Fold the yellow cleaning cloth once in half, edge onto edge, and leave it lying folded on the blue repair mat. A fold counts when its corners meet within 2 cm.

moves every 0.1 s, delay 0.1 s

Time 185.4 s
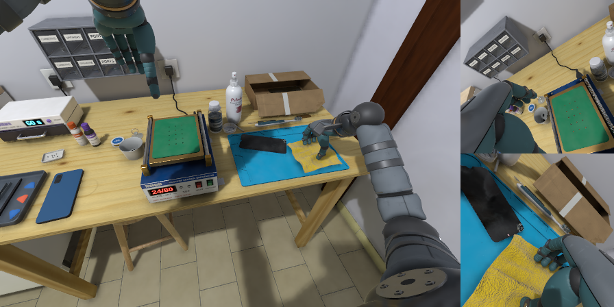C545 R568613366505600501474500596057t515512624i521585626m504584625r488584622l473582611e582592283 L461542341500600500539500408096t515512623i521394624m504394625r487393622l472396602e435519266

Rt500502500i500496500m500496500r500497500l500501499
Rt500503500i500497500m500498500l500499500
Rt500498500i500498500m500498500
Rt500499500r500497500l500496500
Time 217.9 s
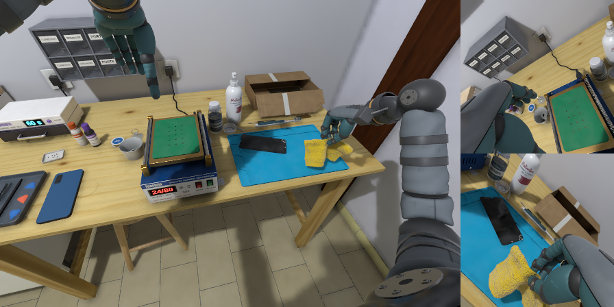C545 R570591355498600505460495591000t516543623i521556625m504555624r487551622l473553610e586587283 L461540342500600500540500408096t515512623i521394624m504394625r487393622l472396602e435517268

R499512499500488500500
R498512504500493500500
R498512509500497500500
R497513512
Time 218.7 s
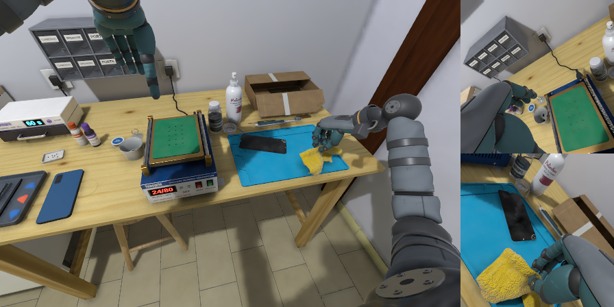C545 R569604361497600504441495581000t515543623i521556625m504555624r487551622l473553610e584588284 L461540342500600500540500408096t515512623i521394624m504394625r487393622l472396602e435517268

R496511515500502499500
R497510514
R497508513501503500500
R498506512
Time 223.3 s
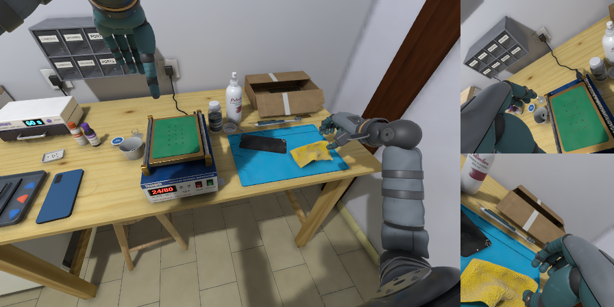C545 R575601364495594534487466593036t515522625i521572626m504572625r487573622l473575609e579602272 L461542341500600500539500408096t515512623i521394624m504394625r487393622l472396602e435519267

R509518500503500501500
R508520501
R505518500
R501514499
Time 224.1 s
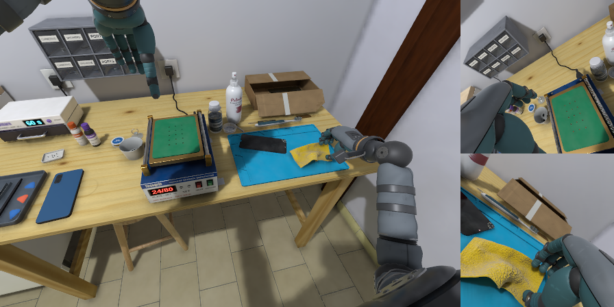C545 R579613365494593537487462592036t515522625i521572626m504572625r487573622l473575609e576606267 L461542341500600500539500408096t515512623i521394624m504394625r487393622l472396602e435519267

R506500505
R507500505
R506500505t498500500
R505499504
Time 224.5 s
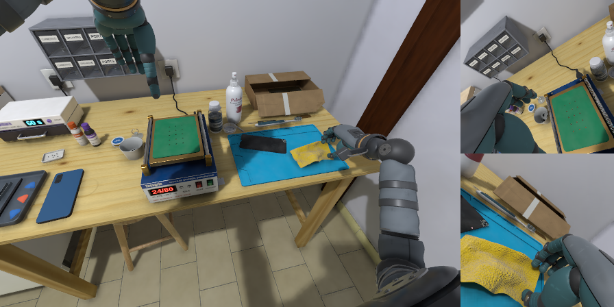C545 R581613367494593537487462592036t517522625i521572626m504572625r487573622l473575609e577605269 L462542341500600500539500408096t515512623i521394624m504394625r487393622l472396602e435519267

R503497502
R501493500t497499500
R498485497t499500500
R495477494
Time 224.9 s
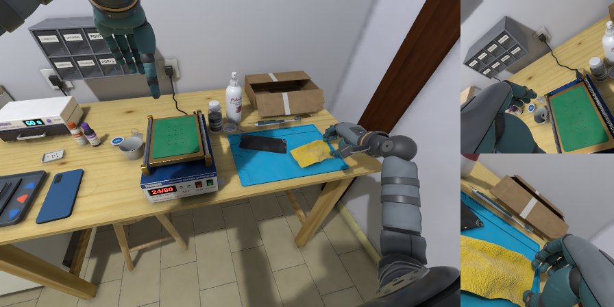C545 R583611368494593537487463592036t514521625i521572626m504572625r487573622l473575609e578604270 L462542341500600500539500408096t515512623i521394624m504394625r487393622l472396602e435519267

R490474491t501500500
R487475489
R492485492
R497495496
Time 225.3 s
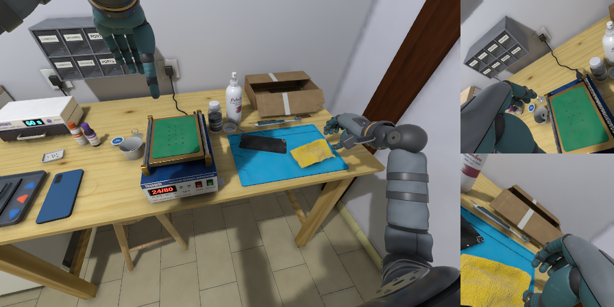C545 R579602365495593537487462592036t515521625i521572626m504572625r487573622l473575609e579602271 L461542341500600500539500408096t515512623i521394624m504394625r487393622l472396602e435519267

hold
hold
R490501499
R479503499
R472508499
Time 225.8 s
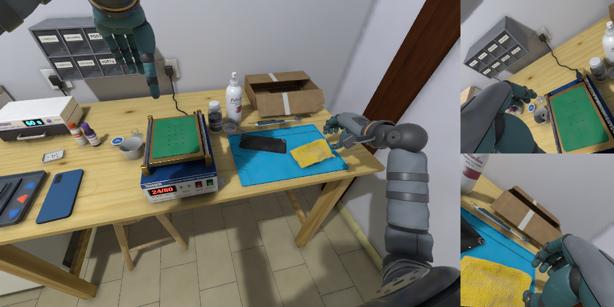C545 R577601365495593537487462592036t515521625i521572626m504572625r487573622l473575609e579603271 L461542341500600500539500408096t515512623i521394624m504394625r487393622l472396602e435519267

R470512498
R475515498
R483516498
R491515498
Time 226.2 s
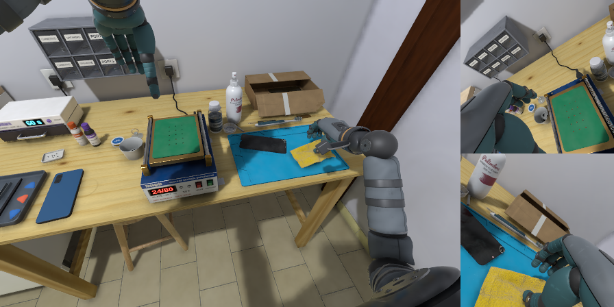C545 R565606365495593537487462592036t515521625i521572626m504572625r487573622l473575609e574607269 L461542341500600500539500408096t515512623i521394624m504394625r487393622l472396602e435519267

R496512498
R499508499
R500506499
R499503502
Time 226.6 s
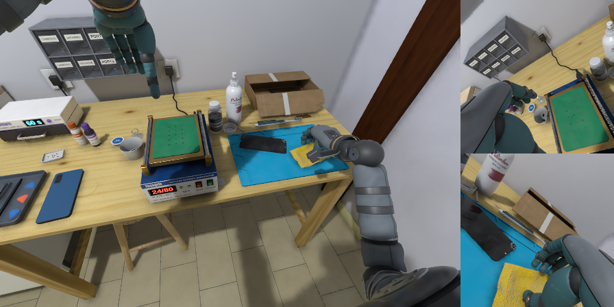C545 R563612365495593537487462592036t515521625i521572626m504572625r487573622l473575609e572609267 L462542341500600500539500408096t515512623i521394624m504394625r487393622l472396602e435519267

R498500505
R498499507
R498499507
R498499507500500500500
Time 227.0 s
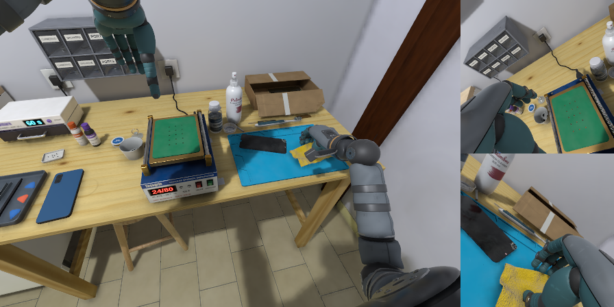C545 R563613366495593537487462592036t515521624i521572626m504572625r487573622l473575609e571608269 L462542341500600500539500408096t515512623i521394624m504394625r487393622l472396602e435519267

R498499507
R498496504
R500493500
R503484498e500496507
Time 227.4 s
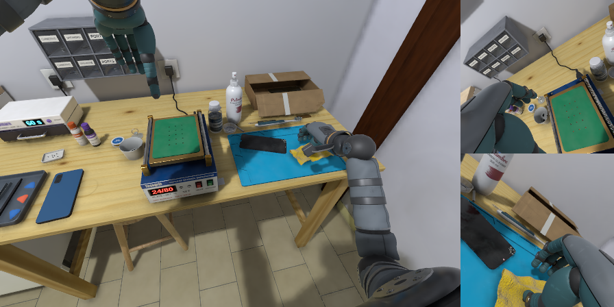C545 R562612370495593537487463592036t515521624i521572626m504572625r487573622l473575609e571607272 L462542341500600500539500408096t515512623i521394624m504394625r487393622l472396602e435519267

R507477496
R516475493
R525477490
R528484490
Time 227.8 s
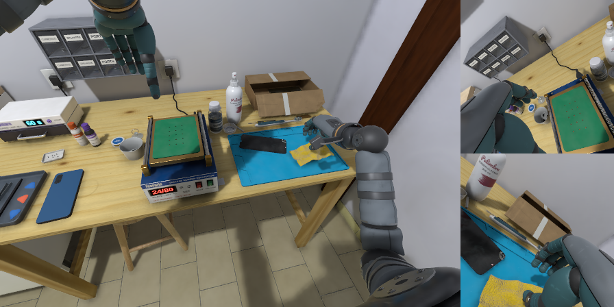C545 R564604371494593537487463592036t515521624i521572626m504572625r487573622l473575609e573603275 L461540342500600500540500408096t515512623i521394624m504394625r487393622l472396602e435517268

R525492492
R514496495
hold
R500499499
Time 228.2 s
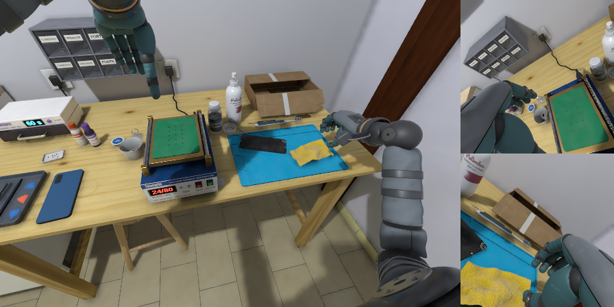C545 R575598367494593537487463592036t515521624i521572626m504572625r487573622l473575609e578600274 L461540342500600500540500408096t515512623i521394624m504394625r487393622l472396602e435517268

hold
R498500498
R491501495
R481504491
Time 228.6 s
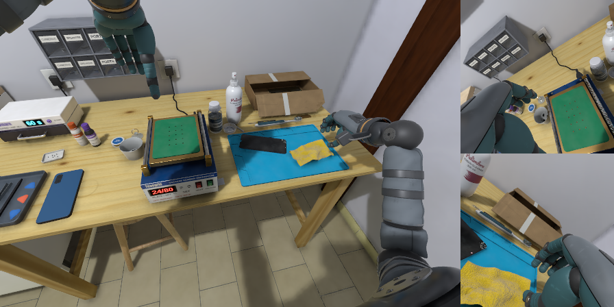C545 R575598367494593537487463592036t515521624i521572626m504572625r487573622l473575609e578600274 L461540342500600500540500408096t515512623i521394624m504394625r487393622l472396602e435517268

R470509488
R464514486
R466517488
R472519490
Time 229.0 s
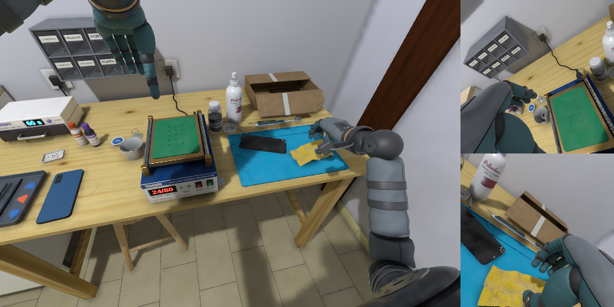C545 R564602363495593537487463592036t515521624i521572626m504572625r487573622l473575609e573605270 L461540342500600500540500408096t515512623i521394624m504394625r487393622l472396602e435517268

R482517494
R492513497
R497509498
R499506499
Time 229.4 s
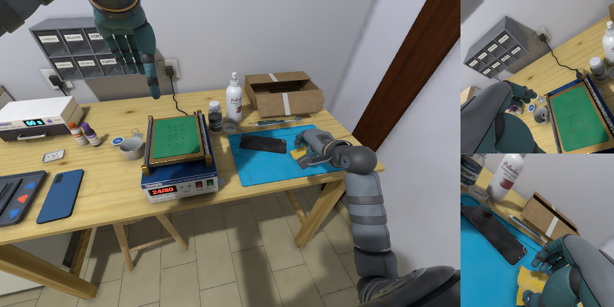C545 R556609361495593537487462592036t515521624i521572626m504572625r487573622l473575609e569609265 L462540342500600500540500408096t515512623i521394624m504394625r487393622l472396602e435517268

R498503502
R497501506
R497500508
R497500508
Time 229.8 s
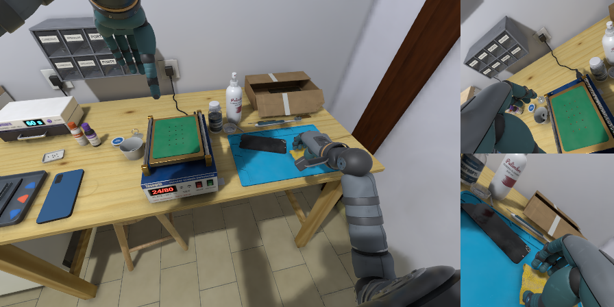C545 R555611362495593537487463592036t514521624i521572626m504572625r487573622l473575609e568610266 L462540342500600500540500408096t515512623i521394624m504394625r487393622l472396602e435517268

R497500508t501501500
R496500508
R496500508
R497499508
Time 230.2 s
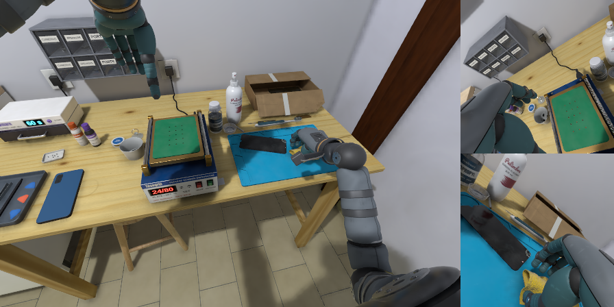C545 R554611366495593537487463592037t514521624i521572626m504572625r487573622l473575609e567609270 L461540342500600500540500408096t515512623i521394624m504394625r487393622l472396602e435518268

R498497505
R499492500
R503483496
R509477495
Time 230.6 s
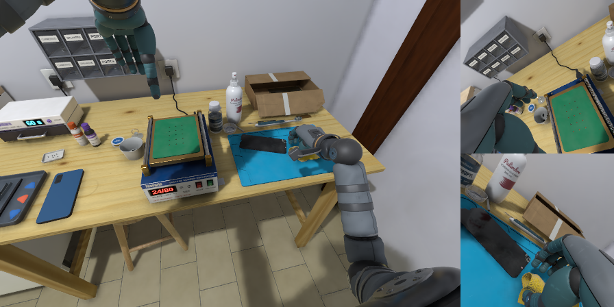C545 R553612366495593537487463592036t515521625i521572626m504572625r487573622l473575609e567610270 L462542341500600500539500408096t515512623i521394624m504394625r487393622l472396602e435519267

R519476493
R527478492
R529485492e512493501
R525492494
